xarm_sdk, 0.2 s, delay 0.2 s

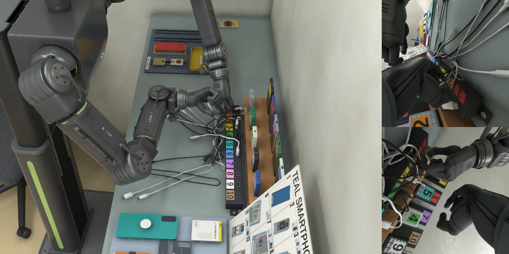R 484 55 140, 85 -51 -14, 53 83 17, 5, tips 15 27 91, 15 52 92, 5 36 62, -9 34 55, -18 33 50. L 502 149 47, 51 -11 -85, 22 98 1, 3, tips 14 -28 90, 15 -51 91, 5 -36 63, -8 -34 56, -18 -33 50. Base. Camera 492 -991 1109, -7 70 -71, 99 11 0
right.set_servo_cartesian([483.6, 54.7, 139.7, 128.2, 77.1, 96.5])
right.set_gripper_position(52)
right.move_thumb(14.6, 26.7, 90.5)
right.move_index(15.2, 52.1, 91.8)
right.move_middle(5.4, 36.3, 62.4)
right.move_ring(-8.7, 33.6, 55.3)
right.move_little(-18.2, 33.0, 50.5)
left.set_servo_cartesian([502.5, 149.5, 47.3, 179.5, 31.2, 167.1])
left.set_gripper_position(29)
left.move_thumb(14.3, -28.2, 90.1)
left.move_index(15.3, -50.8, 91.4)
left.move_middle(5.0, -36.2, 62.6)
left.move_ring(-8.1, -34.0, 55.6)
left.move_little(-18.0, -32.7, 49.9)
base.move(0.0, 0.0, 0.0)

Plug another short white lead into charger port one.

right.set_servo_cartesian([483.7, 54.9, 139.6, 128.3, 77.2, 96.6])
right.set_gripper_position(50)
right.move_thumb(14.7, 26.8, 90.3)
right.move_index(15.3, 51.5, 91.5)
right.move_middle(4.6, 36.4, 62.0)
right.move_ring(-8.8, 33.7, 55.3)
right.move_little(-18.0, 33.0, 50.5)
left.set_servo_cartesian([503.2, 147.4, 43.5, 178.6, 31.0, 166.6])
left.set_gripper_position(26)
left.move_thumb(14.4, -28.7, 90.2)
left.move_index(14.4, -50.8, 91.4)
left.move_middle(5.0, -36.2, 62.7)
left.move_ring(-8.2, -34.2, 55.6)
left.move_little(-17.8, -32.7, 49.8)
base.move(-0.1, -0.2, 0.0)
